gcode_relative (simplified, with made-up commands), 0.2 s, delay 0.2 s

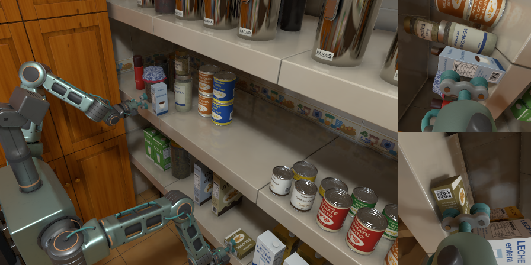R 659 -354 43, 99 -2 -12, 12 0 99, 0. L 603 215 545, 99 13 0, 0 0 -100, 40. Camera 23 -866 1164, 54 64 -55, 77 -63 2

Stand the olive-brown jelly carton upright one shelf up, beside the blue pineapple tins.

T1 G91 G1 X-1.4 Y0.3 Z0.2 A-0.2 B-0.4 C0.0 S40.0
